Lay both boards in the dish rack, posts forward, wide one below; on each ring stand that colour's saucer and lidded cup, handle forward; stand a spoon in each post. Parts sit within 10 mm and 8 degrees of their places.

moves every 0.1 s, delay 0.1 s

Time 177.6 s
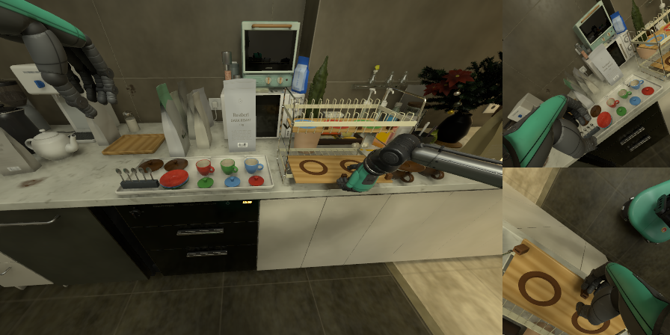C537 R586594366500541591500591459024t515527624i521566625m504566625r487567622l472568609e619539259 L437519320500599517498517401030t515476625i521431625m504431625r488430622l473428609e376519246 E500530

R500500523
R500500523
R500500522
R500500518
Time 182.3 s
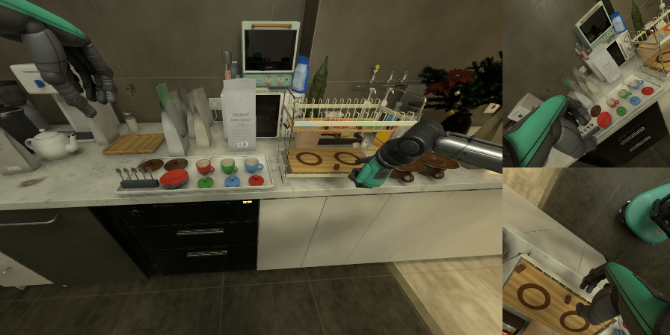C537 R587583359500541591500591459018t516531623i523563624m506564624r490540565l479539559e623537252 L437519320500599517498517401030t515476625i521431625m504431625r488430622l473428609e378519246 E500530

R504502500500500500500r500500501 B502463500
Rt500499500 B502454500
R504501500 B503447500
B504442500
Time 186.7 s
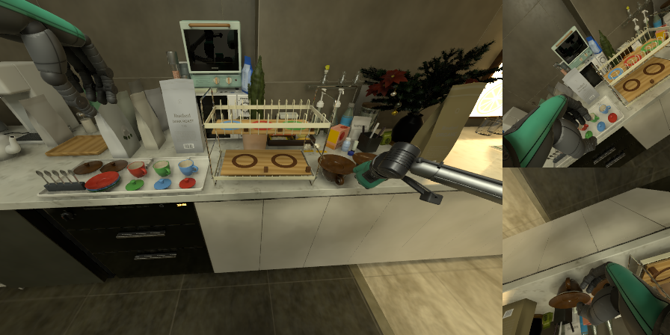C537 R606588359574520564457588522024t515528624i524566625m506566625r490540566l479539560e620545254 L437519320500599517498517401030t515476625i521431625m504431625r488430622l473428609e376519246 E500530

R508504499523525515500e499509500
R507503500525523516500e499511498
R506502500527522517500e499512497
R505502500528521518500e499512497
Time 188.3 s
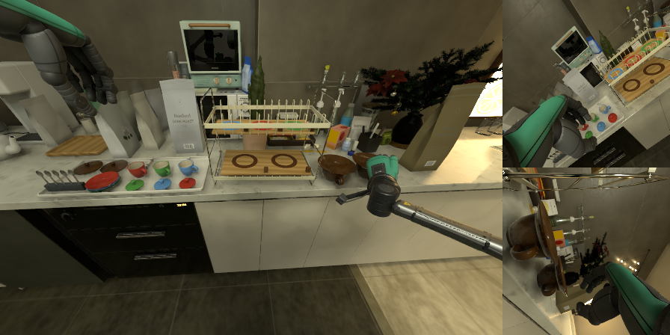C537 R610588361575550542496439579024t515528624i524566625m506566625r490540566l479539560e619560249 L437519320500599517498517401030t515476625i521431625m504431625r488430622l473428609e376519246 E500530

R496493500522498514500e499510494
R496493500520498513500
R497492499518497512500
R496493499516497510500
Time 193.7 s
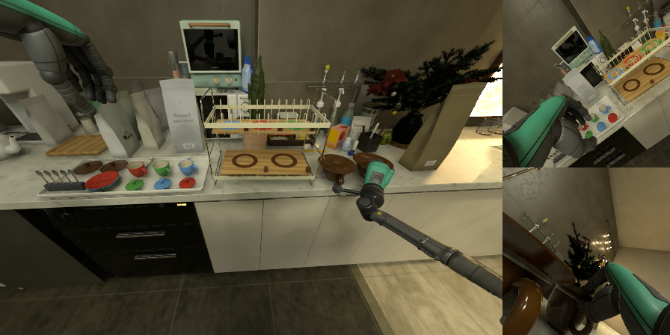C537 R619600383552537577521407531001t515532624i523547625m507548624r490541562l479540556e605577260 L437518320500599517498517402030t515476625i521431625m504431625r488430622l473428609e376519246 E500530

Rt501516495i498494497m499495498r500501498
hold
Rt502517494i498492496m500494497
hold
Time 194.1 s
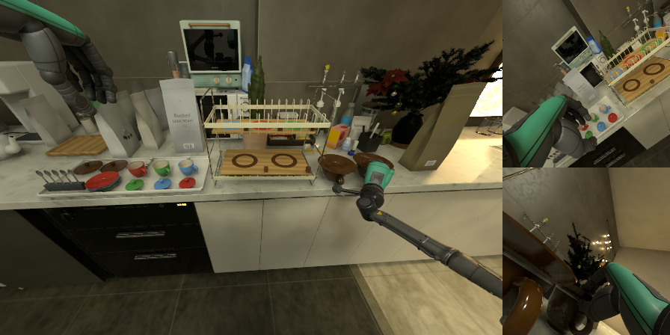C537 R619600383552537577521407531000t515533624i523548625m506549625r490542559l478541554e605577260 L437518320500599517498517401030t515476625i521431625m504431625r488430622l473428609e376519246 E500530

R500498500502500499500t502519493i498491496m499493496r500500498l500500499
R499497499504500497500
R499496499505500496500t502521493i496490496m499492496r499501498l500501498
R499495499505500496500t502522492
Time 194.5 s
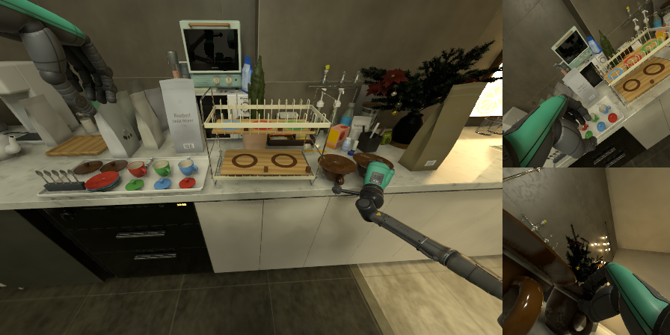C537 R619600383553534578519406528000t515533624i525548625m505549625r490542558l478541553e604578260 L437518320500599517498517401030t515476625i521431625m504431625r488430622l473428609e376519246 E500530

R500494499506500497500
R500494498506500497500i497488495m500491495r500500499
R499490498507500495500
R498485495508500494500
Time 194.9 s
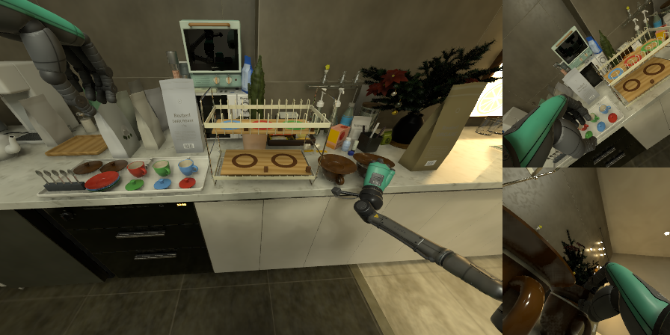C537 R619597383555525580514403521000t514534624i524547625m505549625r490543557l478542552e603578261 L437518320500599517498517401030t515476625i521431625m504431625r488430622l473428609e376519246 E500530

R498481485508499494500i496491496m501490494r500501499
R499479472508497495500
R501482457505495497500
R502485446503494499500t505523491i496494497m496489493l500500499
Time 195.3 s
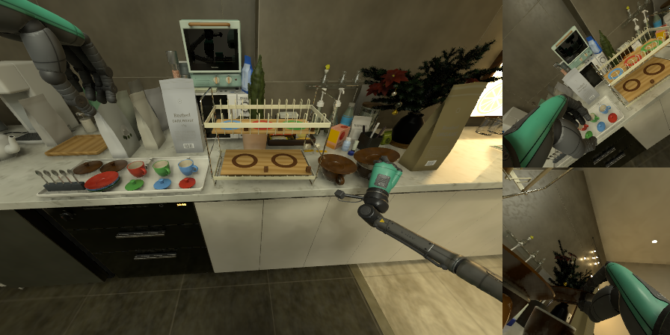C537 R618590375554513583507401511000t513533624i524545624m509550626r490543556l478542551e607577257 L437518320500599517498517401030t515476625i521431625m504431625r488430622l473428609e376519246 E500530

R503487440501493500500
R503488439501493500500
R502488439500493499500t507523492
R498489441500492499500
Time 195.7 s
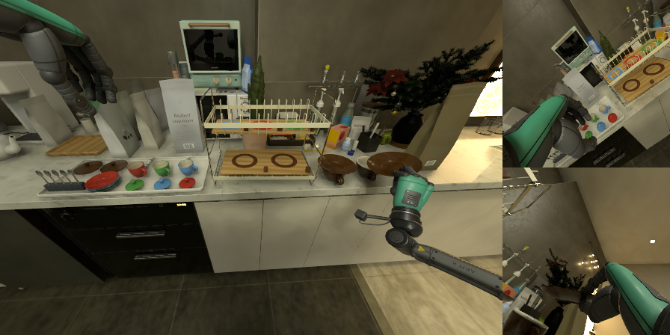C537 R618585352546512588506401511000t512533624i522545624m508549625r490543556l478542550e620565240 L437518320500599517498517401030t515476625i521431625m504431625r488430622l473428609e376519246 E500530

R485490448501490500500
R469493458501488500500
R455497475500488500500t508524492m497489494
R446500490500488499500
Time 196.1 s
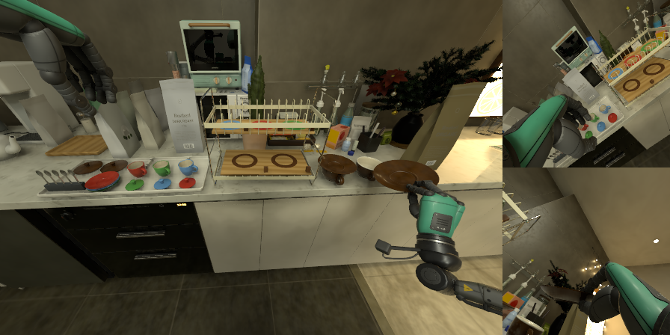C537 R610582333532512594504401512000t513532624i522545624m508549625r490543556l478542550e626548230 L437518320500599517498517401030t515476625i521431625m504431625r488430622l473428609e376519246 E500530

R441501499501487500500
R441502501501487500500t508525491m502493496
R441501501500487500500e495520509
R441501500500487500500
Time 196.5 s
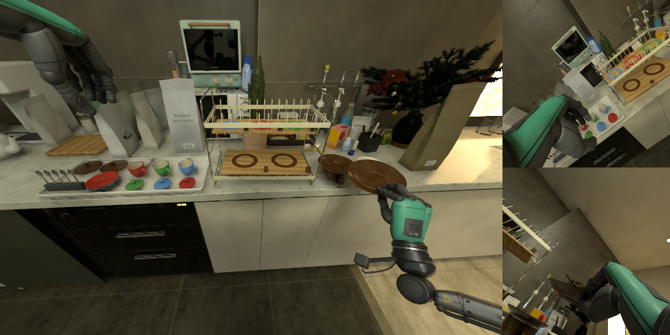C537 R586582332517512598502401512000t514532624i523545624m505548624r490543556l478542550e625553230 L437518320500599517498517401030t515476625i521431625m504431625r488430622l473428609e376519246 E500530

R440500500501487500500m499492495
R441503501500487500500
R441502501500487499500
R443501501500488499500
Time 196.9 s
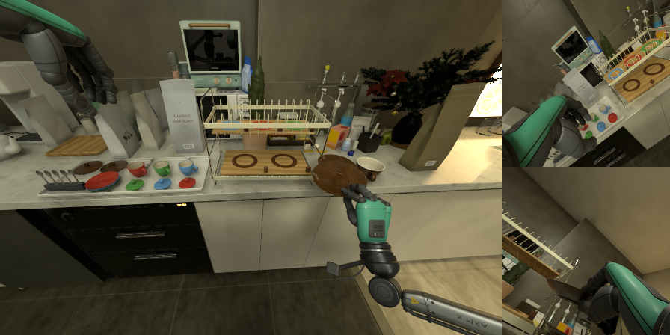C537 R562583333500512599500401512000t514532624i523545624m504548625r490543556l478542550e622563235 L437519320500599517498517401030t515476625i521431625m504431625r488430622l473428609e376519246 E500530

R453500500500490500500
R466500500500492500500
R482500500
hold
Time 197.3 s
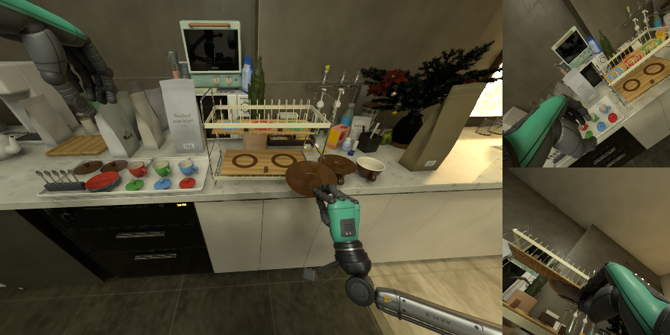C537 R545583333488512598498401512000t514532624i523545624m503548624r490543556l478542550e618572239 L437519320500599517498517401030t515476625i521431625m504431625r488430622l473428609e376519246 E500530

hold
hold
hold
R497500515
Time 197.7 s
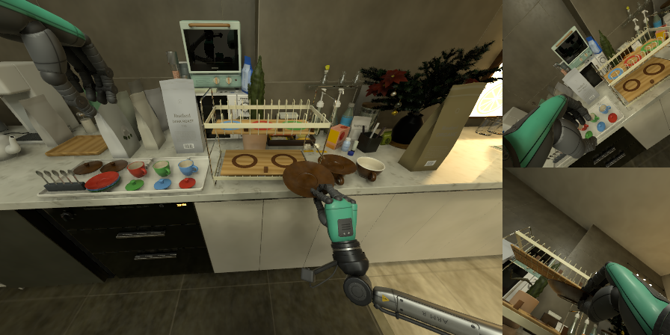C537 R544583333487513598498401512000t514532624i523545624m503548624r490543556l478542550e617572239 L437519320500599517498517401030t515476625i521431625m504431625r488430622l473428609e376519246 E500530

R494500531500499501500
R492500545499499501500
R491501551498499500500e481514527
R491500555e478513531
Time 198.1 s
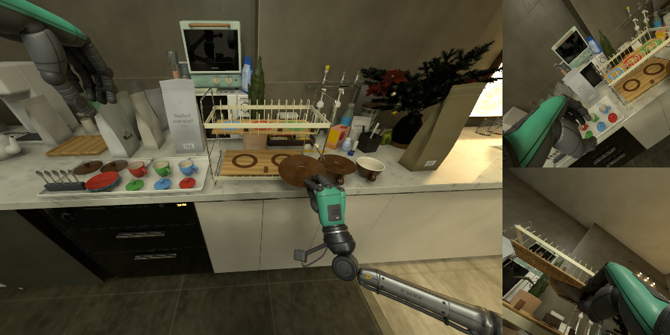C537 R542584346486513598498401513000t514532624i523545624m503548624r490543556l478542550e613577244 L437519320500599517498517402030t515476625i521431625m504431625r488430622l473428609e376519246 E500530

R490500555498500500500e475512532
R491500555498500500500e473510532
R491501553497499500500t506525491i498494498m502493496
R493503544494499500500
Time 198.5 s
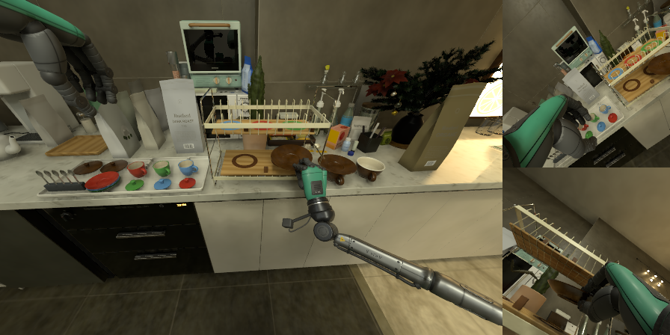C537 R538585369486516598498401516000t514532624i523545624m504548624r490543556l478542550e604582257 L437519320500599517498517402030t515476625i521431625m504431625r488430622l473428609e376519246 E500530

R494506533491500499500
R496507521489500498500t505524491i497490496m499491495
R498507513489500498500
R499506509490500499500
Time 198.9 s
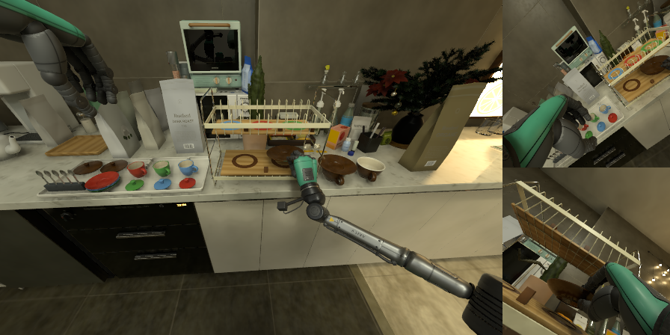C537 R536588381486528595496404528000t514533624i523548625m506549625r490543556l478542550e597582264 L437519320500599517498517401030t515476625i521431625m504431625r488430622l473428609e376519246 E500530

R499506507491500499500
R499505506491500499500
R500505503492500499500
R500504502493500499500
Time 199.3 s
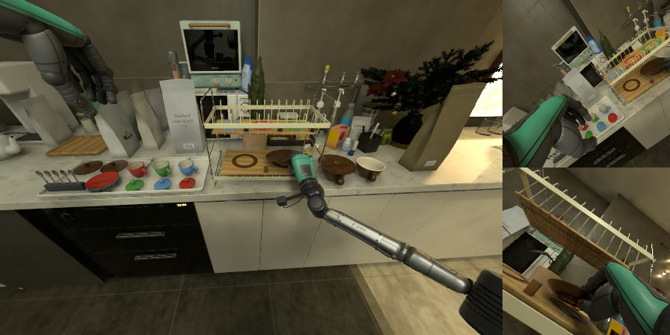C537 R536592384486541590495409540000t514533624i523547625m505549625r490543556l478542550e597582265 L437519320500599517498517401030t515476625i521431625m504431625r488430622l473428609e376519246 E500530

R500504501494500499500
R500503501494500499500
R500504501494500499500
R499504501494500499500
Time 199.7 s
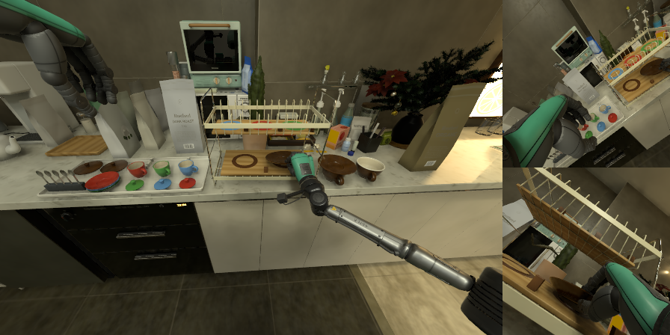C537 R536594384487549586493413548000t514533624i523547625m505549625r490543556l478542550e597581266 L437519320500599517498517402030t515476625i521431625m504431625r488430622l473428609e376519246 E500530

R499504501494500499500
R500503500496500499500
hold
R500500500
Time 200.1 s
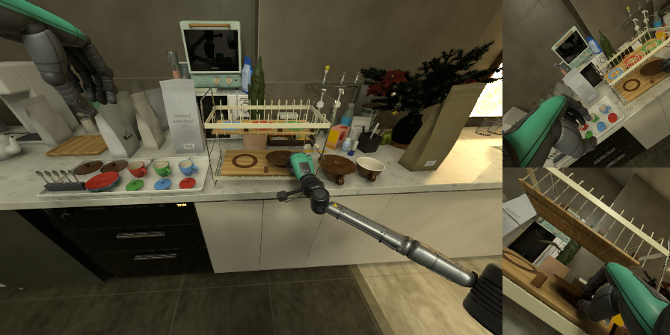C537 R536595384487554583492416554000t515533624i523547625m505548625r490543556l478542550e598579267 L437519320500599517498517402030t515476625i521431625m504431625r488430622l473428609e376519246 E500530

hold
hold
R500500500t502513496i499496498m500496498
Rt499500500i500501500m500499500
Rt500499500m500501500
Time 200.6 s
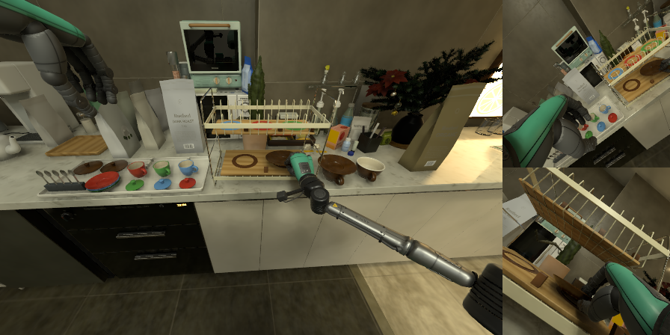C537 R536595384487554583492416554001t515532625i522547624m505548625r490543556l478542550e598579267 L437519320500599517498517401030t515476625i521431625m504431625r488430622l473428609e376519246 E500530

Rt501500499i500503501m500502500
Rt501500499i501507502m500504500
Rt501500499i501506501m500504500
Rt500495500i502518502m500513501r500498504l501499503
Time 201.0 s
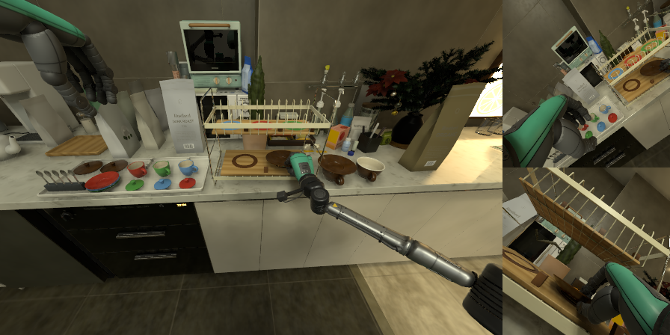C537 R536595384487554583492416554006t515528624i522548625m505551624r490543556l478542550e598579267 L437519320500599517498517401030t515476625i521431625m504431625r488430622l473428609e376519246 E500530

Rt500494500i501517501m500513501
Ri500509499m501510501r500498507l501498506
Ri500505499m501504500r500500504l500499503
Rr500500504
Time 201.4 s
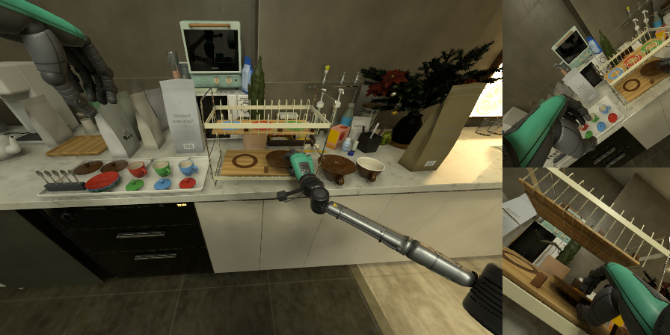C537 R536595385487554583492416554024t515525624i523563625m506564625r490541562l478540556e598579267 L437519320500599517498517402030t515476625i521431625m504431625r488430622l473428609e376519246 E500530

Rt500497500l500500502
Rr500500502
Rr500500502
Rl501500502
Rt500496501r500499501
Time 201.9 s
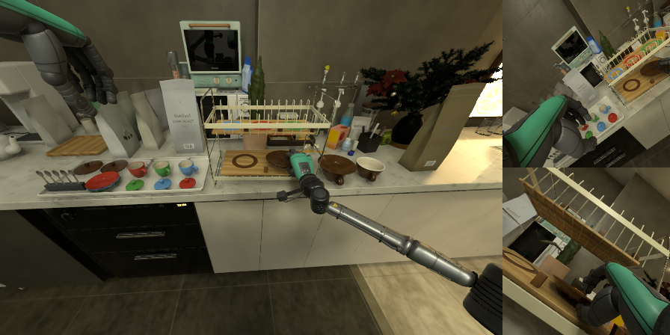C537 R536595384487554583492416554025t515525624i523565625m506564625r490541565l478540558e598579267 L437519320500599517498517402030t515476625i521431625m504431625r488430622l473428609e376519246 E500530

hold
R501500499t500498501i500499500m500499500
R502500490t500502501i500501500m500502500
R504499479
R505495466501500500500t499502500l500499500e520494481
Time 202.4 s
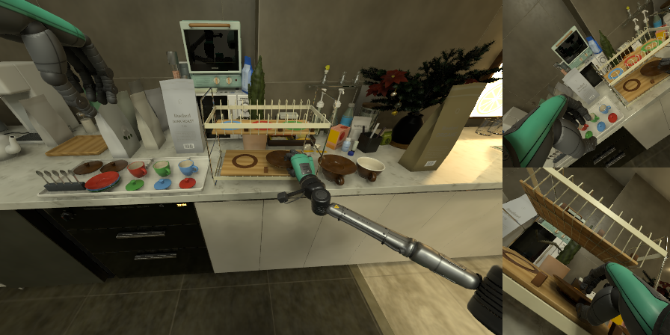C537 R536595382487554583492416554024t516526625i523565625m506565625r490540566l479540559e599579266 L437519320500599517498517401030t515476625i521431625m504431625r488430622l473428609e376519246 E500530

R505489458503500500500e524491477
R505486451504500501500e526490473
R507484450505501501500e525489472
R516483455505506501500
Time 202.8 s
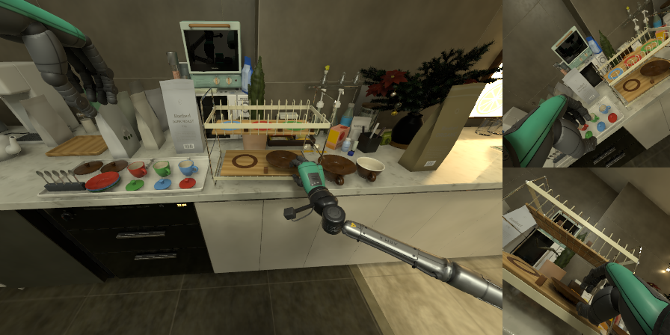C537 R538591365487551585493414550024t515527624i523566625m506566625r490540566l479539559e608576257 L437519320500599517498517401030t515476625i521431625m504431625r488430622l473428609e376519246 E500530

R525483463505511500500
R533487478504515500500
R536490491504517500500
R538492500503519500500
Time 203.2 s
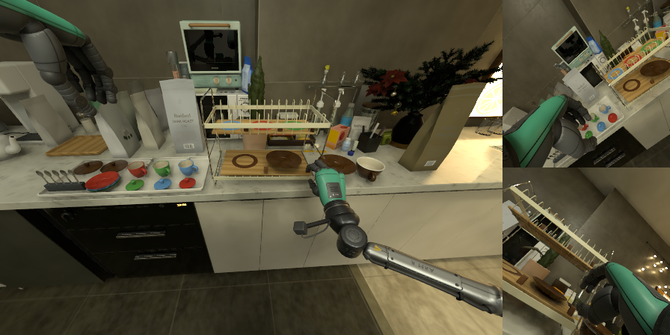C537 R549584352500546589500411546024t515527624i523566625m506566625r490540566l479539559e615571247 L437518320500599517498517402030t515476625i521431625m504431625r488430622l473428609e376519246 E500530

R539493503503520499500
R538493503502520499500
R535494503502518500500e499500503
R528495502502515500500
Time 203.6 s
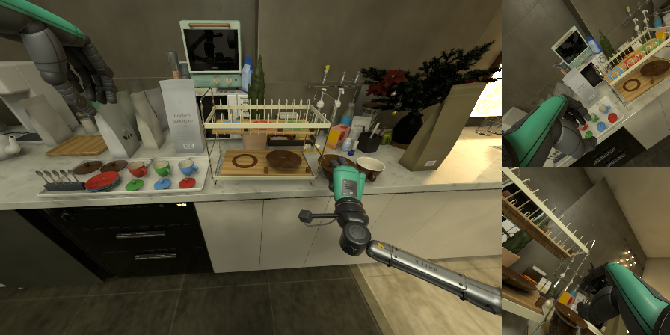C537 R565582353524542587511409541024t515527624i523566625m506566625r490540566l479539559e616572246 L437519320500599517498517401030t515476625i521431625m504431625r488430622l473428609e376519246 E500530

R520496502502510500500
R510498501501506500500
hold
hold
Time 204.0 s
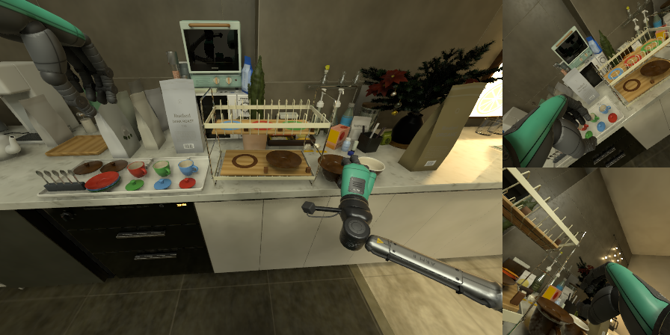C537 R572581353535541584516409537024t515527624i523566625m506566625r490540566l479539559e615572247 L437519320500599517498517401030t515476625i521431625m504431625r488430622l473428609e376519246 E500530

hold
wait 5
R504509511500500499500t500501500m500499500
R509520522501500499500
R513529531501500499500
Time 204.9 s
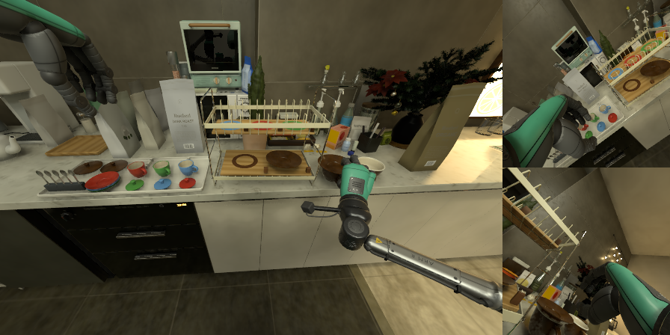C537 R573583356535540584516408537023t515528624i523566625m506566625r490540566l479539559e613574249 L437519320500598517498517402030t515476625i521431625m504431625r488430622l473428609e376519246 E500530

R515531533502500499500
R515529533
R514526530501500499500
R511518526e488505514
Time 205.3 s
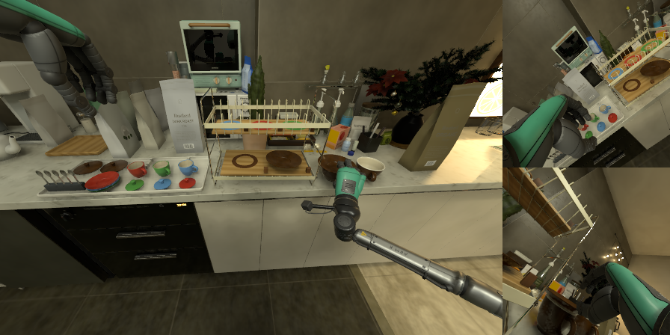C537 R578593367536538585515408535022t515528624i523566625m506565625r490540566l479539559e609578252 L437519320500599517498517401030t515476625i521431625m504431625r488430622l473428609e376519246 E500530

R509512522
R508507520
R507507517
R505503510
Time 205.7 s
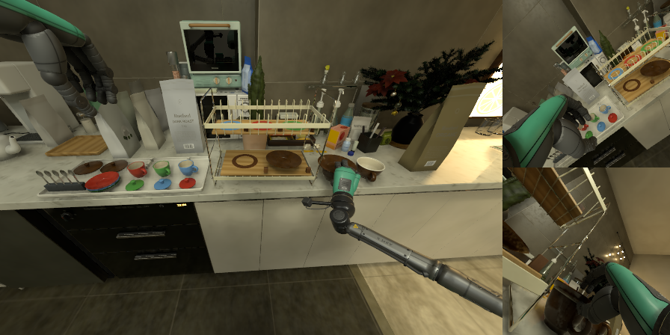C537 R582600377536538585514407535022t515528624i523566625m506565625r490540566l479539559e604580257 L437519320500599517498517402030t515476625i521431625m504431625r488430622l473428609e376519246 E500530

R503501504
hold
hold
Rt501500500
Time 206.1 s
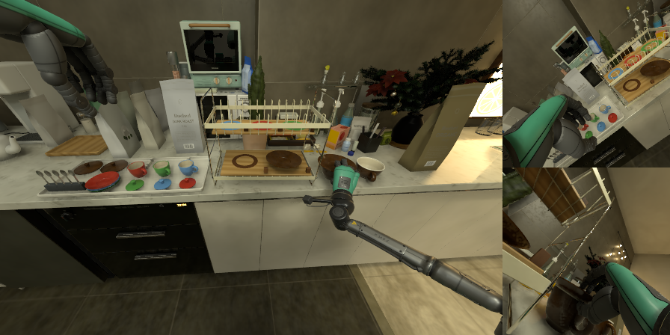C537 R584601380536538585514407535022t515528624i523566625m506565625r490540566l479539559e603581259 L437519320500599517498517402030t515476625i521431625m504431625r488430622l473428609e376519246 E500530

hold
hold
Rt500505500i500495500m500495500
hold
Rt500502500i500495500m500495500
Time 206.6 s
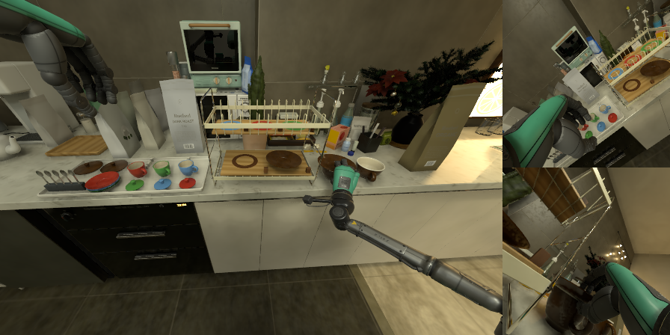C537 R584601380536538585514408535018t515530625i523563626m506563625r490540566l479539559e603581259 L437519320500599517498517401030t515476625i521431625m504431625r488430622l473428609e376519246 E500530

Rt500499500i500495500m500495500
Ri500495500m500495500
Ri500494500m500495500
Ri500494500m500495500
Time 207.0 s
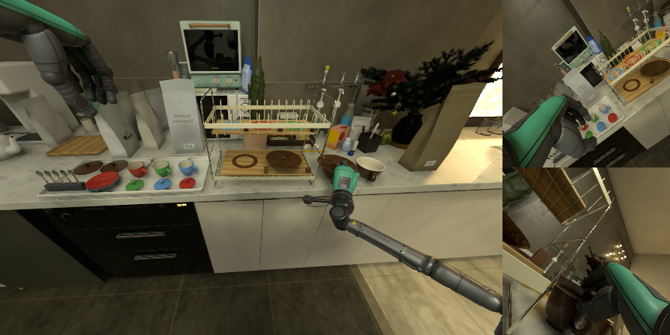C537 R584601380536538585514407535012t515530625i523557626m506556625r490540566l479539559e603581259 L437519320500599517498517402030t515476625i521431625m504431625r488430622l473428609e376519246 E500530

Ri500494500m500495500
Rt500508499i500497499m500498499
Rt500504500m500498500
Rt500504500i500499499
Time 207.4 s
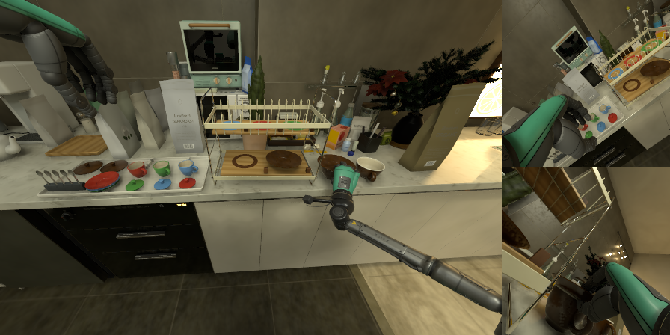C537 R584601380536538585514407535004t515532625i523551626m506552625r490540566l479539559e603581259 L437519320500599517498517401030t515476625i521431625m504431625r488430622l473428609e376519246 E500530

Rt501508497i499495498m500497498r500500499
Rt501509497m500497498r500500498l500501498
Rt501511497i499495498m500496498r500500497l501501498
Rt501512497i499495498l501501498
Rt501513497m499496499r500501497l500500498
Rt501514496i499494498l500500498
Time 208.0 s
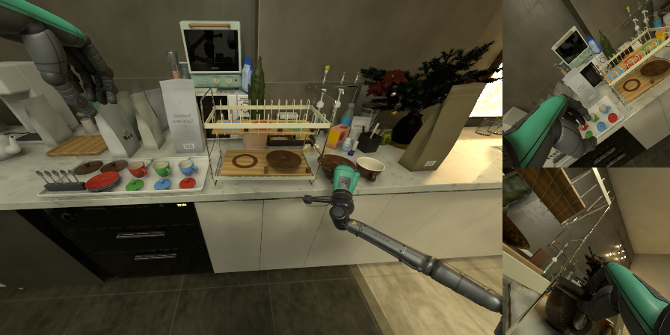C537 R584600380536538585514407535001t515533625i524548625m507549624r490540563l479540557e603581259 L437519320500599517498517402030t515476625i521431625m504431625r488430622l473428609e376519246 E500530

Rt501515495m499495498r500501498l500500498
Rt501516494i498493497r500501498l500501498
R500500500501500500500t502517494i497492497m500494497r500501498
R499499499502500499500t502518494i496491496l500501499
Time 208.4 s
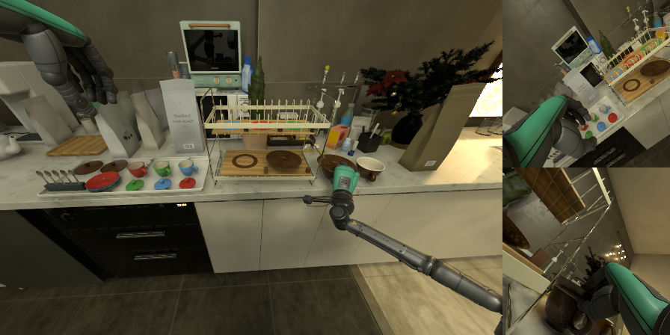C537 R584600380536538585514407535001t515534624i525549625m506549625r490541560l478540555e603581259 L437519320500599517498517402030t515476625i521431625m504431625r488430622l473428609e376519246 E500530

R499497499504499498500
R499496499505499498500t502520493i496490495m499493496r500500498l500500499
R499495499506500498500
R499495499506500498500t502522492i496489495m498492496r500501498l500500498
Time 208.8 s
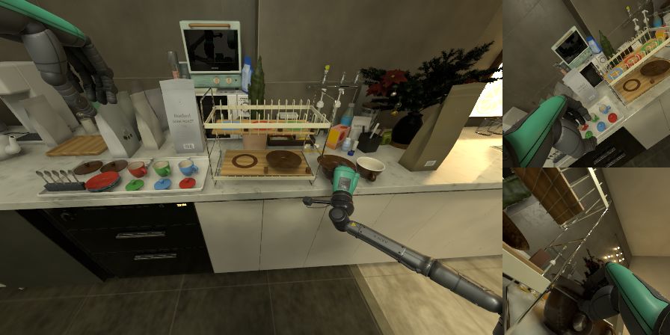C537 R583600379536533587512406531000t515534624i524549625m507549625r490542559l478541554e603581259 L437519320500599517498517401030t515476625i521431625m504431625r488430622l473428609e376519246 E500530

R500494499506500498500t502523491
R500490498507500497500t503524491i496488495m498491495l501501499
R499486496508500496500
R499481489509499496500
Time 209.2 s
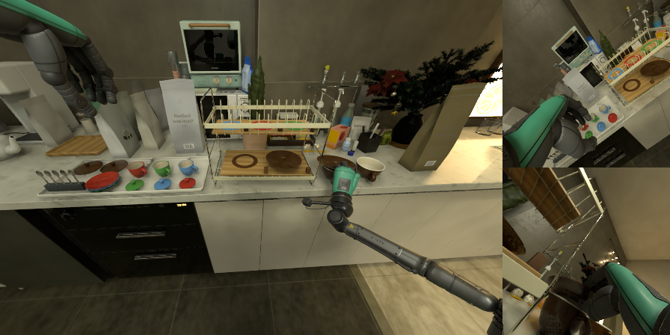C537 R583597379537525589509403523000t515534624i525548625m505550625r490543557l478541552e602582259 L437519320500599517498517401030t515476625i521431625m504431625r488430622l473428609e376519246 E500530

R500479480509498497500m500489493r499500499l500500499
R502481464507496498500
R502485451504494499500e532479469
R503487443501493499500
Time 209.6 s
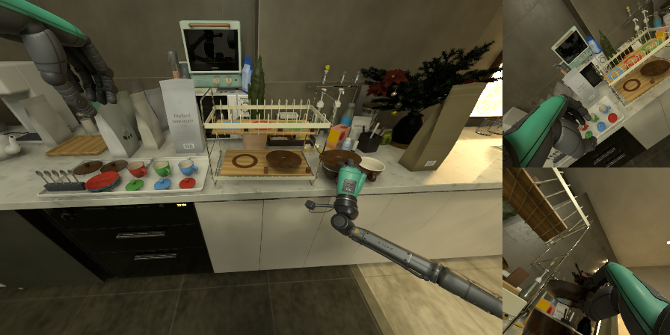C537 R583589371535513593505401513000t513534624i526547624m504550625r490543556l478542551e606580255 L437519320500599517498517401030t515476625i521431625m504431625r488430622l473428609e376519246 E500530

R503487442500493500500
R503488443500492500500t506524491m501488493
R499489444501492500500
R487490450501490500500i494489495
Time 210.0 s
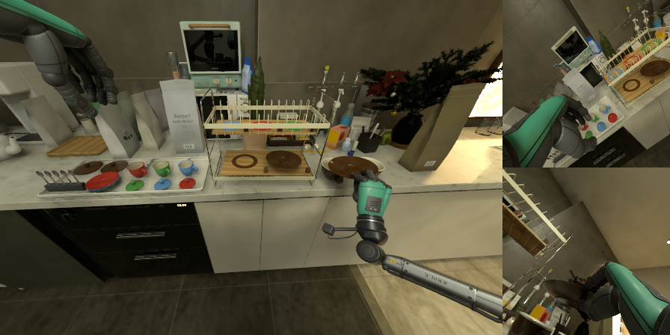C537 R583585349526513596503401513000t513534624i526546624m504550625r489543556l478542551e619567240 L437519320500599517498517401030t515476625i521431625m504431625r488430622l473428609e375519246 E500530

R473492458501489500500
R459495474501488500500
R449499488500487500500t507525490
R443501498500487500500
